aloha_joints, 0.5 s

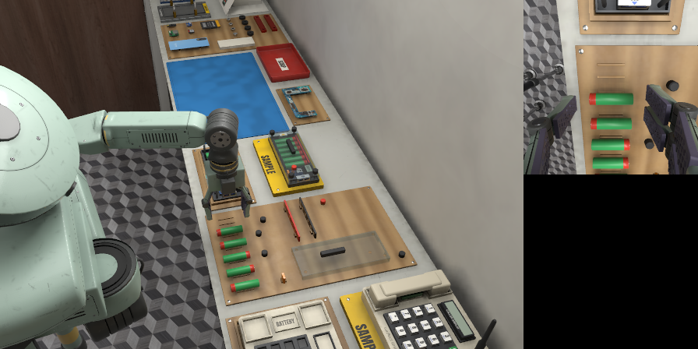R joints -103 111 73 123 64 92 -106, 528 219 892, 0 1 -100, 99 -13 0, 77. Torso joints 552. Base. Camera 286 -618 1783, 28 69 -67, 93 -37 0
[-1.794, 1.940, 1.275, 2.140, 1.110, 1.606, -1.849, 0.64, 0.552, 0.000, 0.000, 0.000]

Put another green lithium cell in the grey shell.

[-1.788, 1.920, 1.303, 2.172, 1.135, 1.581, -1.875, 0.64, 0.552, 0.000, 0.000, 0.000]
